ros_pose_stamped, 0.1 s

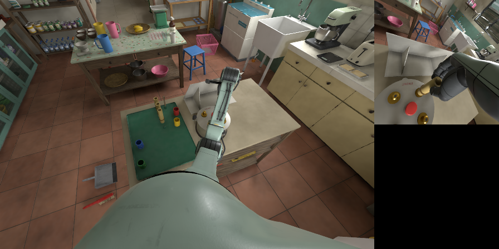R 722 -325 1046, 0 0 -100, 90 -44 0, 21, tips 19 35 148, 31 75 150, 8 75 150, -13 51 67. Base. Head -9 54. Camera 102 -12 1653, 58 -10 -81, -16 -99 0
pose: {position: {x: 0.7219, y: -0.3252, z: 1.0463}, orientation: {x: 0.850, y: 0.527, z: -0.002, w: 0.001}}
gripper: {position: 0.0208}
thumb: {thumb_x: 0.0191, thumb_y: 0.0348, thumb_z: 0.1481}
index: {index_x: 0.0311, index_y: 0.0748, index_z: 0.1501}
middle: {middle_x: 0.0077, middle_y: 0.0745, middle_z: 0.1496}
ring: {ring_x: -0.0134, ring_y: 0.0515, ring_z: 0.0672}
base: {forward: 0.0000, left: 0.0000, turn_left: 0.000}
head: {pan: -0.164, tilt: 0.942}

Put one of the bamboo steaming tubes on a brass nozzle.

pose: {position: {x: 0.7220, y: -0.3254, z: 1.0362}, orientation: {x: 0.850, y: 0.527, z: -0.002, w: 0.001}}
gripper: {position: 0.0056}
thumb: {thumb_x: 0.0226, thumb_y: 0.0633, thumb_z: 0.1377}
index: {index_x: 0.0289, index_y: 0.0589, index_z: 0.1450}
middle: {middle_x: 0.0073, middle_y: 0.0604, middle_z: 0.1434}
ring: {ring_x: -0.0134, ring_y: 0.0507, ring_z: 0.0677}
head: {pan: -0.162, tilt: 0.942}
